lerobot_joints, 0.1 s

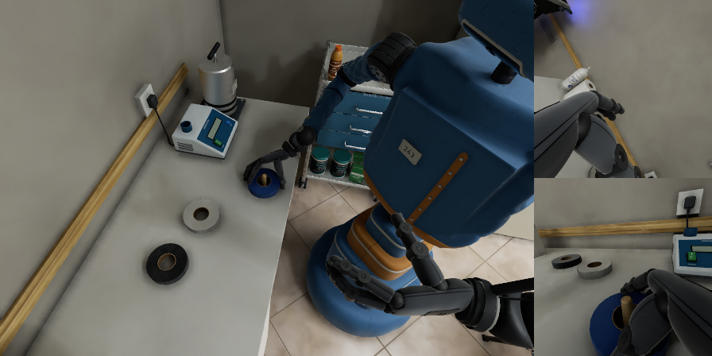R joints -30 44 -5 120 -18 -31 113, 393 -344 25, 52 44 -73, 73 -67 11, 96, tips 17 -18 118, 29 101 125, 6 118 121, -19 114 117. L joints 49 46 -24 122 -105 43 -83, 508 112 487, 1 -100 2, -99 -1 14, 96, tips 17 13 122, 29 -106 123, 6 -107 125, -18 -107 121. Torso joints 375. Camera 734 187 881, -33 -51 -79, -84 54 1
{"right_j1.pos": -29.8, "right_j2.pos": 43.6, "right_j3.pos": -4.7, "right_j4.pos": 120.2, "right_j5.pos": -18.1, "right_j6.pos": -31.0, "right_j7.pos": 112.8, "right_grip.pos": 100, "right_thumb_x.pos": 16.5, "right_thumb_y.pos": -18.0, "right_thumb_z.pos": 118.5, "right_index_x.pos": 28.5, "right_index_y.pos": 100.8, "right_index_z.pos": 125.1, "right_middle_x.pos": 5.6, "right_middle_y.pos": 117.6, "right_middle_z.pos": 120.7, "right_ring_x.pos": -18.7, "right_ring_y.pos": 114.3, "right_ring_z.pos": 117.0, "left_j1.pos": 49.0, "left_j2.pos": 45.7, "left_j3.pos": -23.5, "left_j4.pos": 122.1, "left_j5.pos": -104.9, "left_j6.pos": 43.3, "left_j7.pos": -82.6, "left_grip.pos": 100, "left_thumb_x.pos": 16.9, "left_thumb_y.pos": 12.6, "left_thumb_z.pos": 122.0, "left_index_x.pos": 29.1, "left_index_y.pos": -105.9, "left_index_z.pos": 123.5, "left_middle_x.pos": 5.6, "left_middle_y.pos": -106.9, "left_middle_z.pos": 124.6, "left_ring_x.pos": -18.0, "left_ring_y.pos": -107.0, "left_ring_z.pos": 121.0, "t1.pos": 374.9}

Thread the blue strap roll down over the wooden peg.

{"right_j1.pos": -29.9, "right_j2.pos": 43.8, "right_j3.pos": -4.6, "right_j4.pos": 120.5, "right_j5.pos": -17.7, "right_j6.pos": -31.3, "right_j7.pos": 112.8, "right_grip.pos": 100, "right_thumb_x.pos": 16.6, "right_thumb_y.pos": -31.0, "right_thumb_z.pos": 111.5, "right_index_x.pos": 31.5, "right_index_y.pos": 123.8, "right_index_z.pos": 111.1, "right_middle_x.pos": 5.6, "right_middle_y.pos": 126.6, "right_middle_z.pos": 111.7, "right_ring_x.pos": -19.7, "right_ring_y.pos": 124.3, "right_ring_z.pos": 109.0, "left_j1.pos": 49.0, "left_j2.pos": 45.7, "left_j3.pos": -23.5, "left_j4.pos": 122.1, "left_j5.pos": -104.9, "left_j6.pos": 43.3, "left_j7.pos": -82.6, "left_grip.pos": 100, "left_thumb_x.pos": 16.8, "left_thumb_y.pos": 12.6, "left_thumb_z.pos": 122.0, "left_index_x.pos": 29.1, "left_index_y.pos": -105.9, "left_index_z.pos": 123.5, "left_middle_x.pos": 5.6, "left_middle_y.pos": -106.9, "left_middle_z.pos": 124.6, "left_ring_x.pos": -18.0, "left_ring_y.pos": -107.0, "left_ring_z.pos": 121.0, "t1.pos": 374.9}
